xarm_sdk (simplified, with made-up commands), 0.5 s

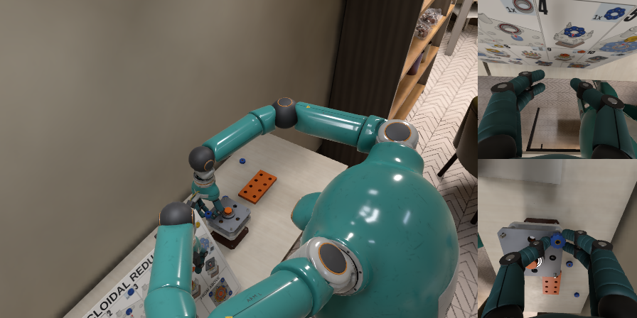R 456 83 125, 0 0 -100, 99 12 0, 16, tips 0 -18 146, 12 15 147, -12 15 146. L 314 322 219, -1 -1 -100, -1 -100 1, 39, tips 0 29 145, 12 -27 147, -12 -27 147. Base. Camera -83 642 1082, 43 -59 -69, -82 -58 -2
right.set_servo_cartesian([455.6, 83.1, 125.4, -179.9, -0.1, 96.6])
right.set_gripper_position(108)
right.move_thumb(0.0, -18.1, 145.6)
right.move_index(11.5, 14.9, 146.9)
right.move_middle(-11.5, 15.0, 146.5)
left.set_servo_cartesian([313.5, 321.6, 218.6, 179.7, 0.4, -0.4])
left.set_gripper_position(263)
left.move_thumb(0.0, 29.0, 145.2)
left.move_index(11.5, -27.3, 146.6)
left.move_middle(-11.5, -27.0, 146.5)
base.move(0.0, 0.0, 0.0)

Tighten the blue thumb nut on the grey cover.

right.set_servo_cartesian([455.3, 84.0, 126.3, -179.9, -0.1, 36.6])
right.set_gripper_position(6)
right.move_thumb(0.0, -6.3, 141.5)
right.move_index(11.5, 6.6, 144.2)
right.move_middle(-11.5, 8.6, 144.3)
left.set_servo_cartesian([313.4, 321.9, 218.2, 179.7, 0.5, -0.4])
left.move_thumb(0.0, 29.0, 145.1)
left.move_index(11.5, -26.8, 146.6)
left.move_middle(-11.5, -26.4, 146.4)
base.move(-0.1, 0.2, 0.0)
